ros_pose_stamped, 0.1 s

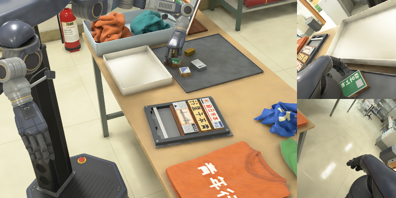R 302 -439 266, 0 0 -100, 82 -57 0, 96, tips 15 -12 123, 21 106 124, 4 106 125, -13 107 122, -28 104 102. L 345 504 41, -1 0 -100, 7 100 0, 58, tips 15 -10 125, 24 -83 125, 6 -83 125, -10 -41 66, -21 -39 60. Base. Camera 962 -1084 1063, -35 72 -60, 91 41 -4
right_pose: {position: {x: 0.3022, y: -0.4389, z: 0.2664}, orientation: {x: -0.887, y: -0.462, z: 0.000, w: 0.001}}
right_gripper: {position: 0.0960}
right_thumb: {thumb_x: 0.0150, thumb_y: -0.0121, thumb_z: 0.1231}
right_index: {index_x: 0.0211, index_y: 0.1057, index_z: 0.1242}
right_middle: {middle_x: 0.0040, middle_y: 0.1063, middle_z: 0.1253}
right_ring: {ring_x: -0.0125, ring_y: 0.1067, ring_z: 0.1216}
right_little: {little_x: -0.0281, little_y: 0.1044, little_z: 0.1022}
left_pose: {position: {x: 0.3448, y: 0.5037, z: 0.0410}, orientation: {x: -0.033, y: -0.999, z: 0.002, w: 0.003}}
left_gripper: {position: 0.0577}
left_thumb: {thumb_x: 0.0146, thumb_y: -0.0102, thumb_z: 0.1248}
left_index: {index_x: 0.0238, index_y: -0.0830, index_z: 0.1252}
left_middle: {middle_x: 0.0065, middle_y: -0.0829, middle_z: 0.1255}
left_ring: {ring_x: -0.0098, ring_y: -0.0405, ring_z: 0.0658}
left_little: {little_x: -0.0211, little_y: -0.0386, little_z: 0.0599}
base: {forward: 0.0000, left: 0.0000, turn_left: 0.000}

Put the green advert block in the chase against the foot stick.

right_pose: {position: {x: 0.3021, y: -0.4390, z: 0.2663}, orientation: {x: -0.887, y: -0.462, z: -0.001, w: 0.002}}
right_ring: {ring_x: -0.0126, ring_y: 0.1067, ring_z: 0.1216}
left_pose: {position: {x: 0.3443, y: 0.5042, z: 0.0294}, orientation: {x: -0.033, y: -0.999, z: 0.001, w: 0.002}}
left_gripper: {position: 0.0580}
left_thumb: {thumb_x: 0.0145, thumb_y: -0.0099, thumb_z: 0.1248}
left_index: {index_x: 0.0238, index_y: -0.0832, index_z: 0.1252}
left_middle: {middle_x: 0.0064, middle_y: -0.0831, middle_z: 0.1255}
left_ring: {ring_x: -0.0098, ring_y: -0.0406, ring_z: 0.0658}
left_little: {little_x: -0.0208, little_y: -0.0386, little_z: 0.0600}
base: {forward: -0.0001, left: 0.0000, turn_left: 0.000}
